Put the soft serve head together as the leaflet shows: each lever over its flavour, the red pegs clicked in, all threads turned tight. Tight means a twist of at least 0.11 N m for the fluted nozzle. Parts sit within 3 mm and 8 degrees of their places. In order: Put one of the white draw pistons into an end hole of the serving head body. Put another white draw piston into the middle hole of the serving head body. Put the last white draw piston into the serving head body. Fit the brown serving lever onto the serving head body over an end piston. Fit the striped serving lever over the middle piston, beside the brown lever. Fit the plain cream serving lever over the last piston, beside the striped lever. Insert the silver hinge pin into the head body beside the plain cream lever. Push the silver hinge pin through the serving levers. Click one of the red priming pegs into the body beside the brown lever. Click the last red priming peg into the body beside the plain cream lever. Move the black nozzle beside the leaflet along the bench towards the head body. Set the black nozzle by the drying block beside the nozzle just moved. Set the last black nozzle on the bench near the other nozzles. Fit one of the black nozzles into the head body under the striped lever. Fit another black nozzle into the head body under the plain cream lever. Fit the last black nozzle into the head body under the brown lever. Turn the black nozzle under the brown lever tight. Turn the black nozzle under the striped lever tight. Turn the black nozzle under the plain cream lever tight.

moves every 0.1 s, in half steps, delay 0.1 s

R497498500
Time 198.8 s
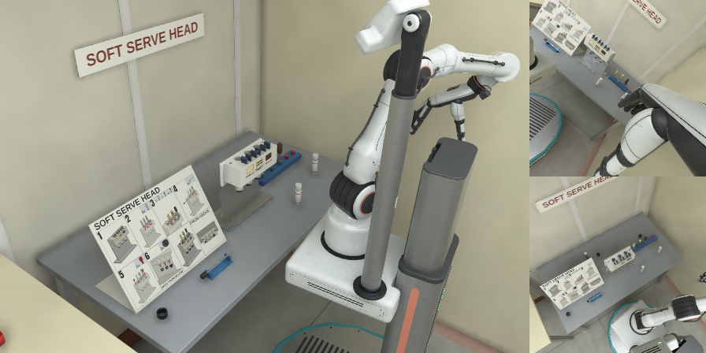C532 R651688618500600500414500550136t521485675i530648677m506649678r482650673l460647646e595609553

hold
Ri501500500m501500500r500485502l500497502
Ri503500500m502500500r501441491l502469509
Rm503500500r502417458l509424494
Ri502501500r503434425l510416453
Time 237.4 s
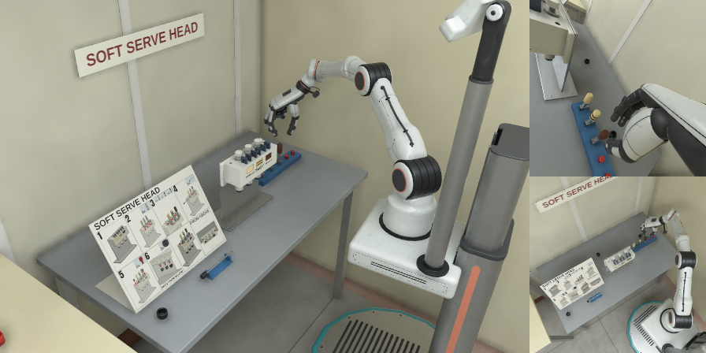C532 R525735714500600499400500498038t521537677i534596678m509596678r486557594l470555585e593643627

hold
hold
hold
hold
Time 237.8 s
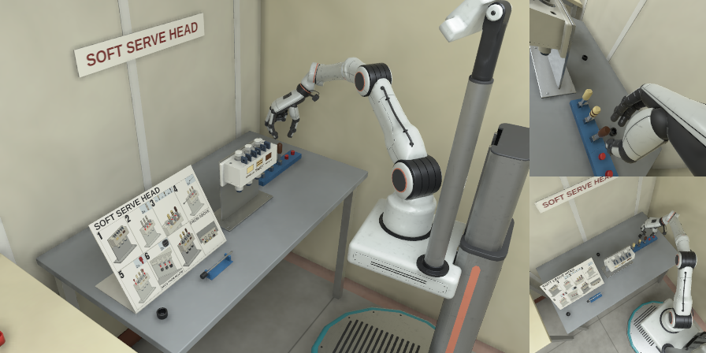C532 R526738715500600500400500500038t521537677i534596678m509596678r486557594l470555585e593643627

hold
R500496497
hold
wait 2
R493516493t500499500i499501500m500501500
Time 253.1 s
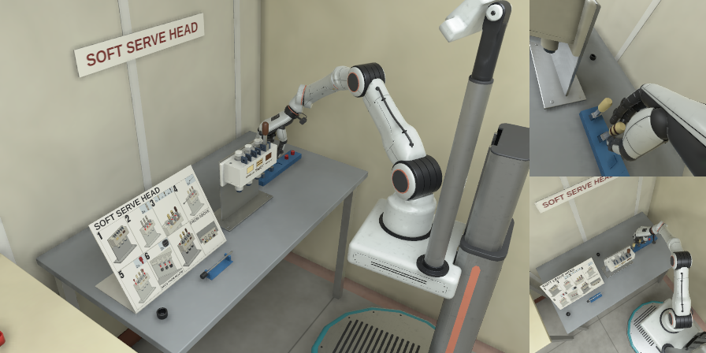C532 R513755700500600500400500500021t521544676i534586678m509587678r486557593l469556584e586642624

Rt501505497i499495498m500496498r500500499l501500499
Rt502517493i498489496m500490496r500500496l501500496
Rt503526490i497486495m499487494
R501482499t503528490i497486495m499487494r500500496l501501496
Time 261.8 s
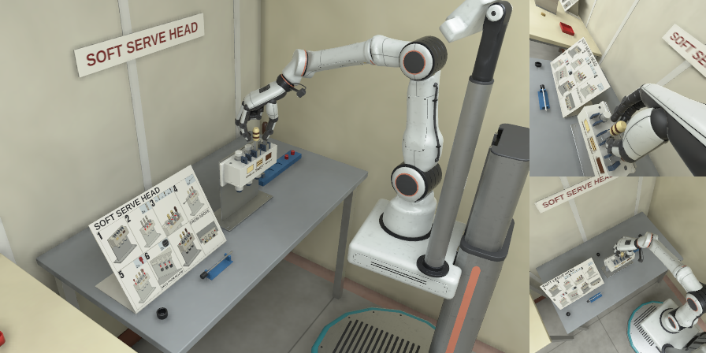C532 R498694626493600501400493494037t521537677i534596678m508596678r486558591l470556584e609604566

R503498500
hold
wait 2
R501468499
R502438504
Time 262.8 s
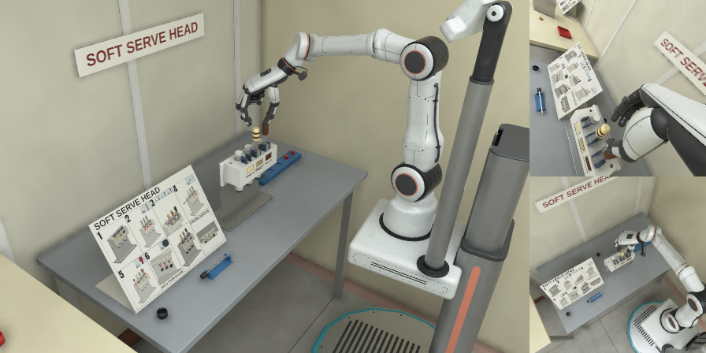C532 R499680632493600501400493494037t521537677i534596678m508596678r486557594l469556585e609604567

R516482605
R515494607500502497500
R515512604
R514534595501502499500
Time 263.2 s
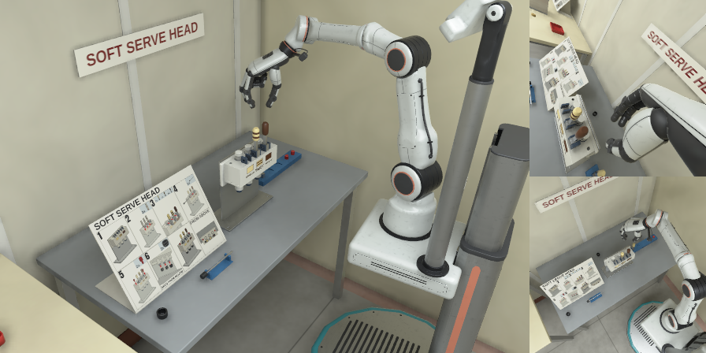C532 R502675655495600500400495495037t521537677i534596678m508596678r486557594l469556585e601608580

R513558581501502499500
R510578567501502499500
R506592551501502499500
R507598541501504499500
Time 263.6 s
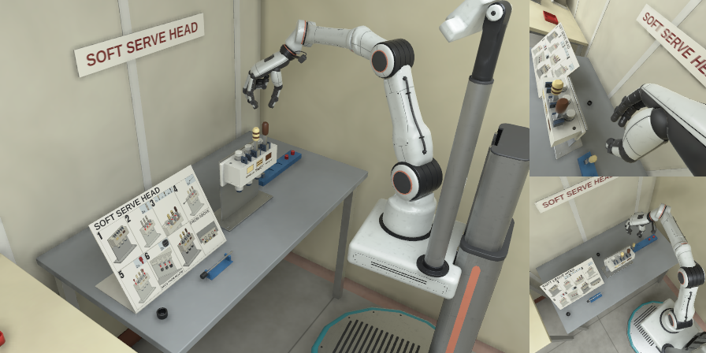C532 R504686673497600499400497496037t521537677i534596678m508596678r486557594l469556585e595614594

R506604532
R506602527503502500500
R506604524504502498500
R504604522
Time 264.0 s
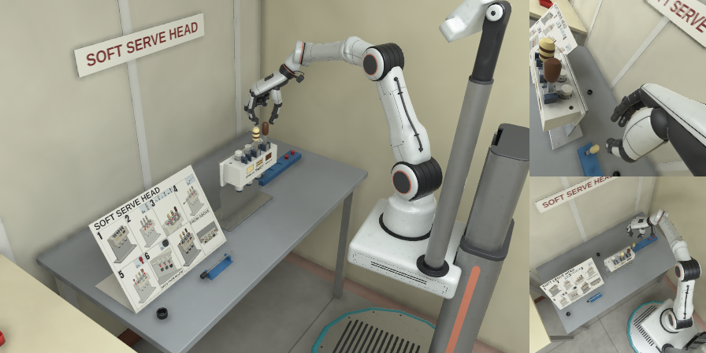C532 R505708681498600499400498498037t521537677i534596678m508596678r486557594l469556585e591620602

R503602521501502499500
R504598520
R505582515
R504558511503502500500
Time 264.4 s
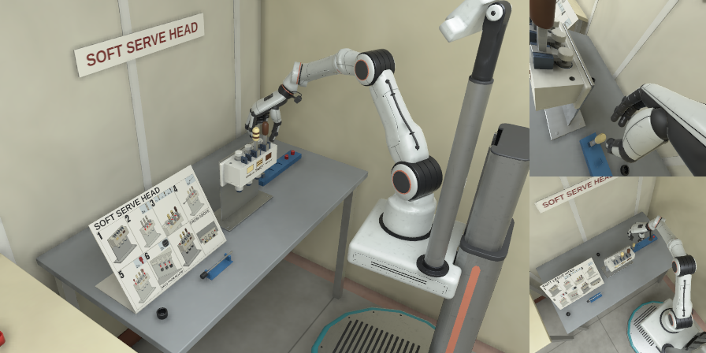C532 R506730687500600499400500499037t521537677i534596678m508596678r486557594l469556585e588628610

R502528504
hold
hold
hold
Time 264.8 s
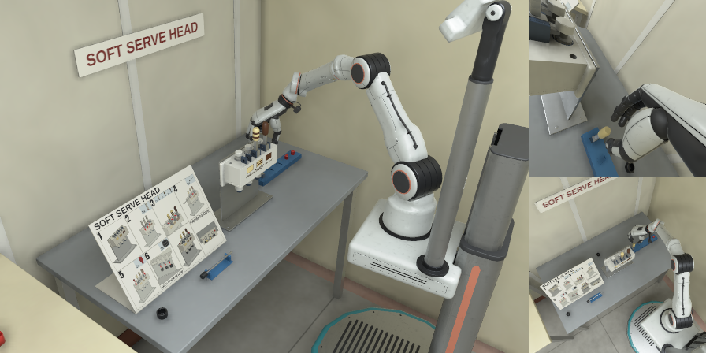C532 R506738688500600500400500500037t521537677i534596678m508596678r486557594l469556585e586631613

hold
hold
R496516496t500498500i500501500m500501500
R490536494
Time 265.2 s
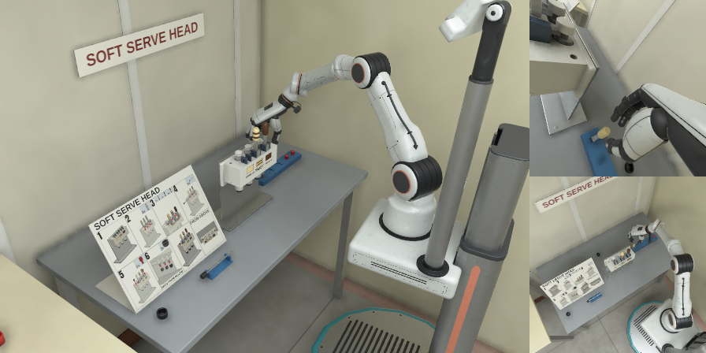C532 R506738688500600500400500500037t521537677i534596678m508596678r486557594l469556585e586630613

R491546492i500501500
R494542495
R498538496
R500538497
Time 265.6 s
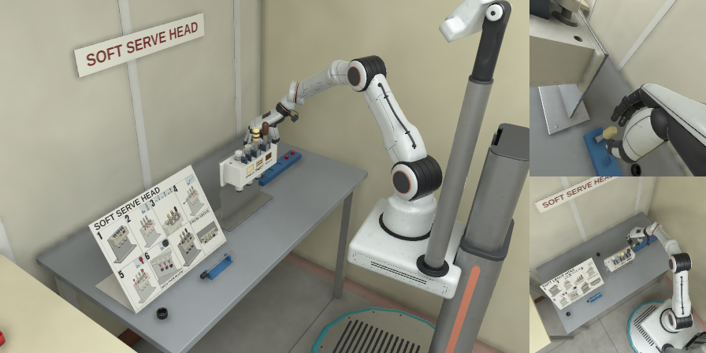C532 R504748687500600500400500500040t521535677i534597678m508597678r486557594l469556585e584634615

R501534499
R501528499
R501516499
hold
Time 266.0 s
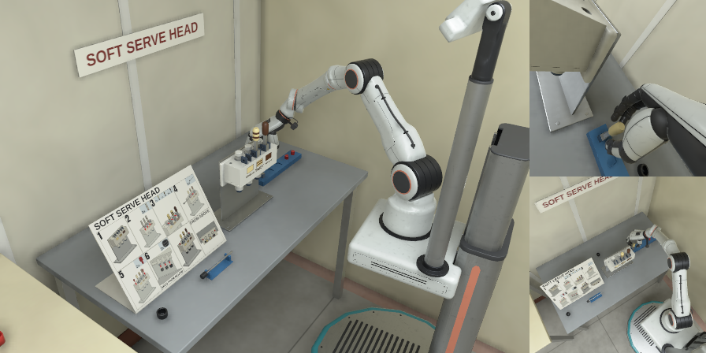C532 R504755687500600500400500500040t521535677i534597678m508597678r486557594l469556585e583637617

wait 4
R500496497
hold
hold
hold
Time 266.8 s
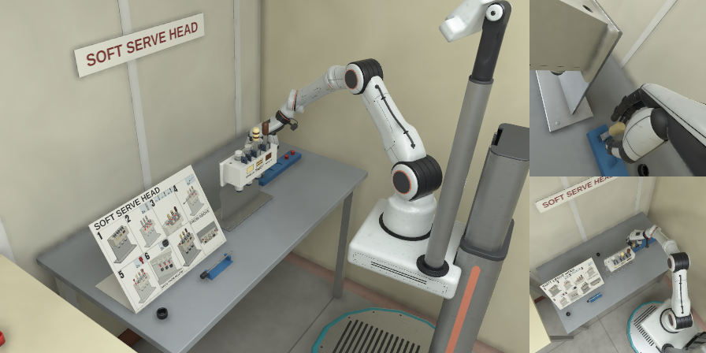C532 R504755687500600500400500500040t521535677i534597678m508597678r486557594l469556585e582637617

Rt500507500i500494500m500495500
Rt500513500i500489500m500489500
Rt500513500i500488500m500488500
Rt501504499i500498500m500498500
Rt502513496i499493498m500495498r500500497l501500497
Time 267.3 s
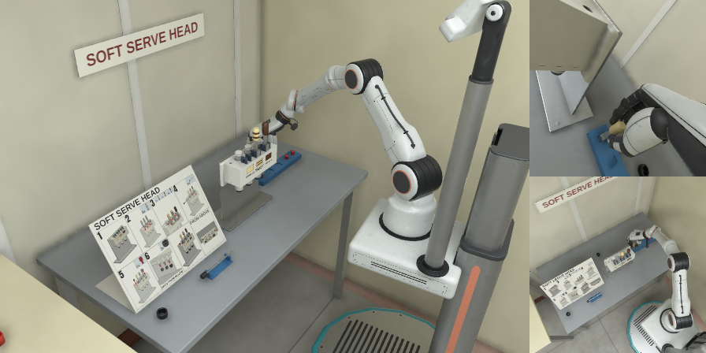C532 R504755687500600500400500500018t521547677i534586678m508586678r486557594l469556585e582637617

Rt502523492i498489496m500491495r500500496l501501496
Rt503529489i497484494m500486493r500500496
Rt503529489i497483494r500500496l501501496
R501482499m499487494r500500496
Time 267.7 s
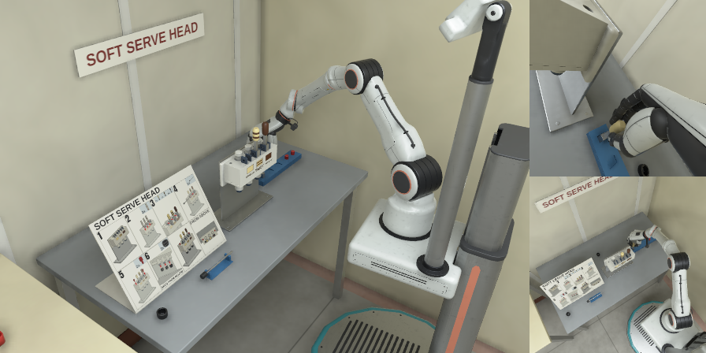C532 R504755687500600500400500500013t522551676i534586678m509585677r486557590l470557581e582637617

R501454499r499500496l501501497
R505426491m499487495r499501496l500501497
R513412477500502500500
R519404463t503527490m500488495r500501496l500501497
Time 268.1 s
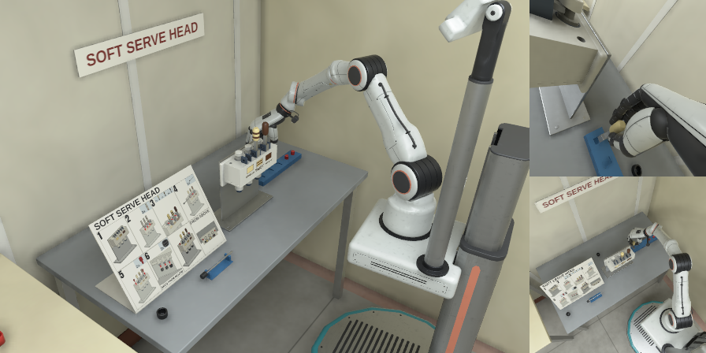C532 R504745686500600500400500500013t521551676i534586678m508585677r486558584l470558576e584633614

R523404456499504499500
R523408453499504499500t502526491i497485495r500501497l500501497
R524408452499504499500
R524408452499504499500t502524491m499489495r499502498
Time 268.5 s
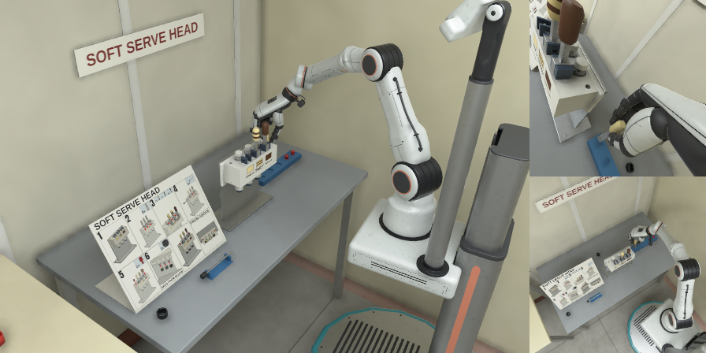C532 R509724677499600501400499503013t521551676i534586678m509585677r486559581l469559573e591620602

R525406450499504499500i498486495
R527408449497504497500t502523492m499490496r500502499
R527412449497504497500t502522492
R524412446499504499500
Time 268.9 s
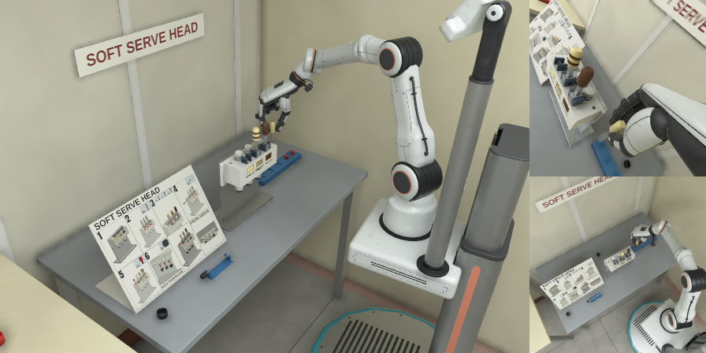C532 R514705667499600501400499507013t521551676i534586678m508585677r486561579l469559572e600611587

R523414440499504499500
R521420431497504497500
R519428424497504497500t502521493i497487496m500491496
R516440415499504499500
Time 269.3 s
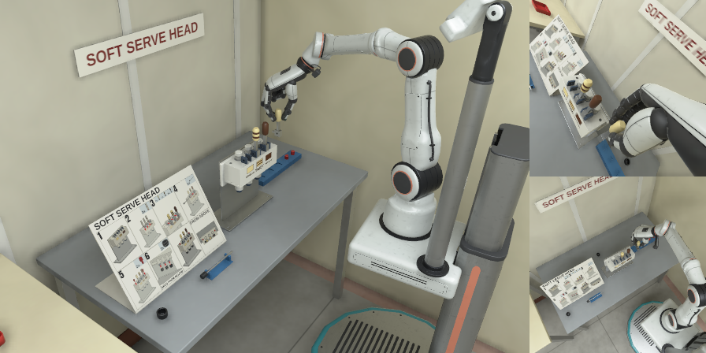C532 R519687653499600501401499510013t521551676i534586678m508584677r486561579l469559572e608605572

R513452407499504499500
R507470399499504499500t501520493
R501486397497504497500
R494498396497504497500
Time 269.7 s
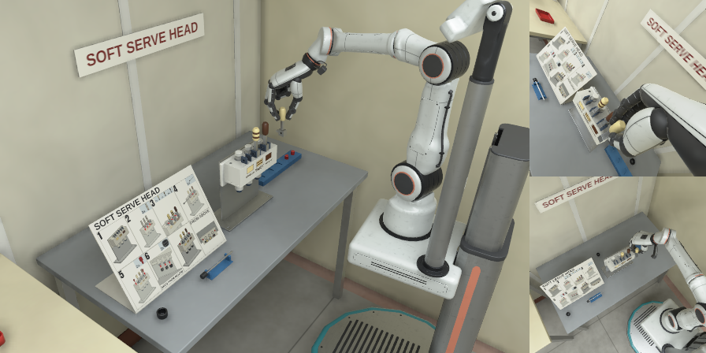C532 R522679633500600501401499514013t521550676i534586678m508584677r486561579l469559572e619604556

R482504396497504500500
R466512409499504501500
R446520423497504500500
R430530443497504500500
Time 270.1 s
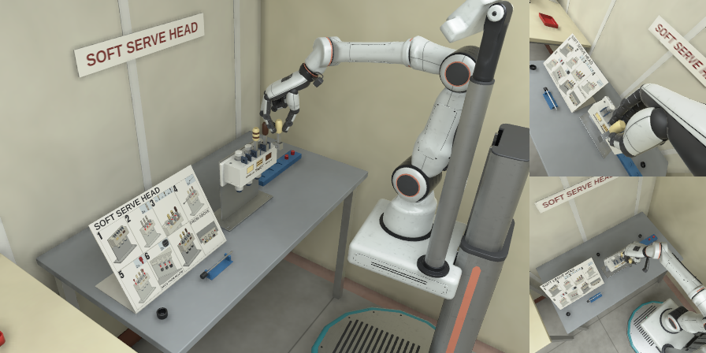C532 R516681612500600501402500518013t521550676i534586678m508584677r486561579l469559572e630605547

R420538464499504501500
R430542486
R451538507
R474528514
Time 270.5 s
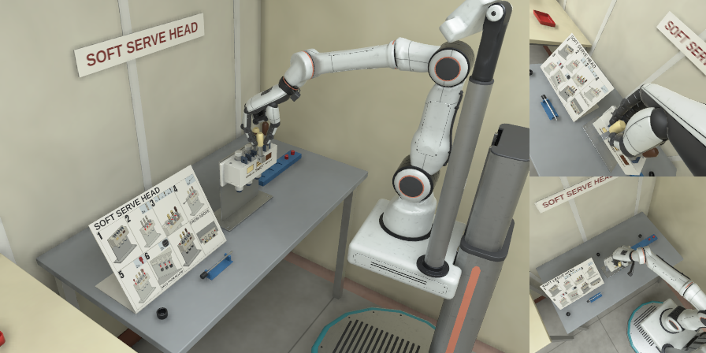C532 R501689605501600501402501520013t521550676i534586678m508584677r486561579l469559572e624604554

R491512510
Rt501519493m500492496
hold
hold
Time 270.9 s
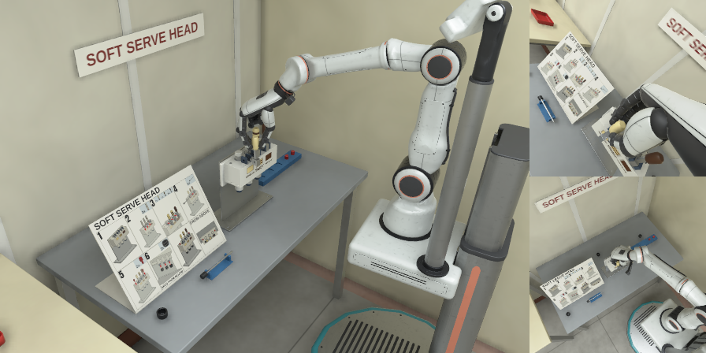C532 R498692607500600500402500520013t521550676i533585678m508584677r486561579l469559572e619604557

Rt501521493i498487495
hold
R503498503t502522492i498486495m500491496
hold
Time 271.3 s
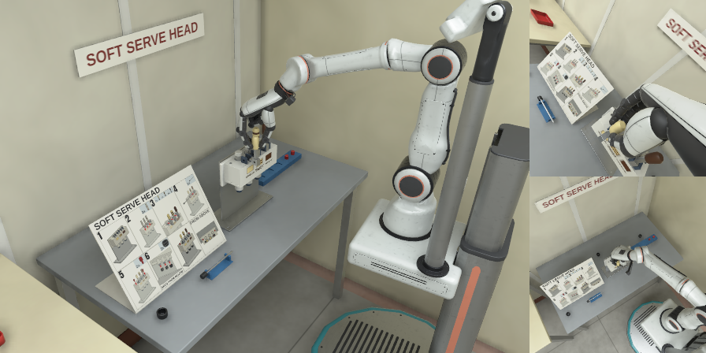C532 R499692607500600500402500520013t520550676i534585678m508585677r486561579l469559572e620604557

Rt503523492m500490496
hold
hold
R500502503500504503500
R498506506499508504500
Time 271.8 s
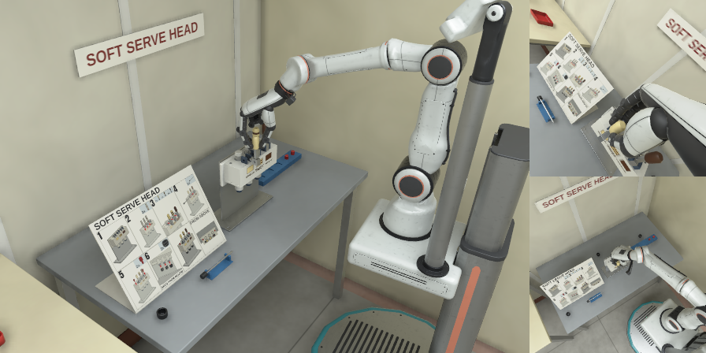C532 R499692607500600500402500520013t520550676i534585678m509585677r486561579l469559572e620604557

R496506507500510506500
R496506510502508504500
R494502513
R491502516
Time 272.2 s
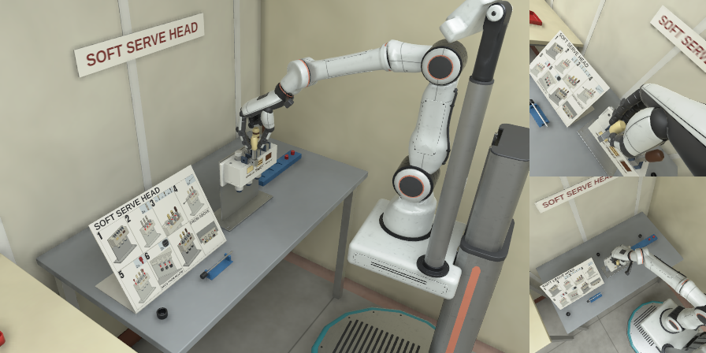C532 R497694609497600501404497526013t520550676i534585678m509585677r486561579l469559572e620604556

R491500513
R495498506
R497498500
R499498499
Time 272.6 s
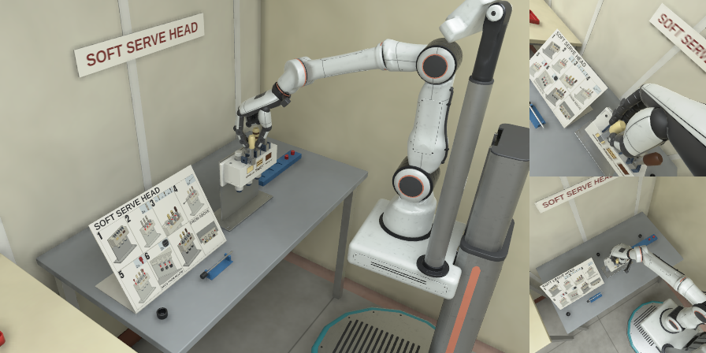C532 R495694611497600501404497526013t520550676i534585678m509585677r486561579l469559572e617604558

R497498503501496501500
R496498507501488501500t504522492
R495498512499478501500
R494500513497474500500
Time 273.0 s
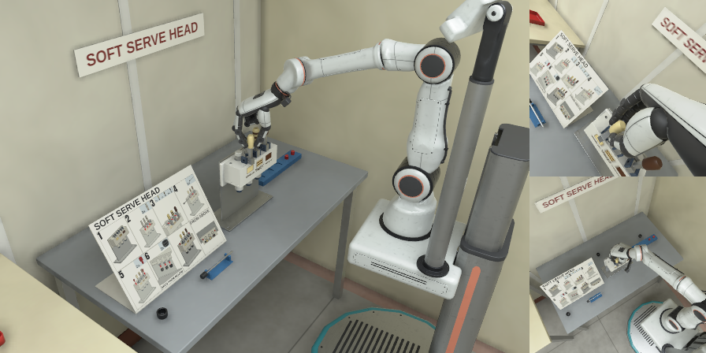C532 R494694612496600501402496520013t521550676i534585678m509584677r486561579l469559572e616604559

R490500515494478495500
R487500515491486489500
R487500512
R491498508
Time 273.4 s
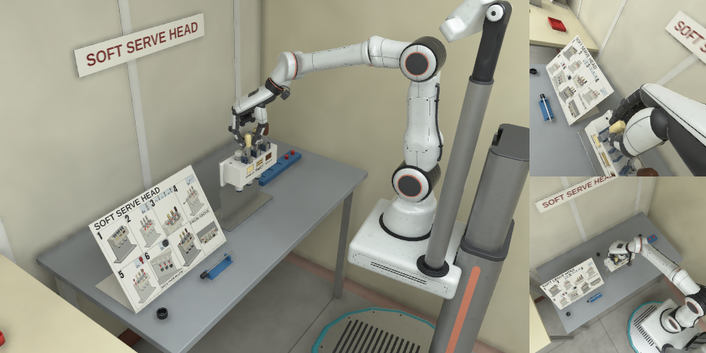C532 R492694615501600496400502506013t521550676i534585678m509584677r486561579l469559572e608604564

R499498501502500504500
R504500498506500508500
R505502497506500508500
R505502497505500507500
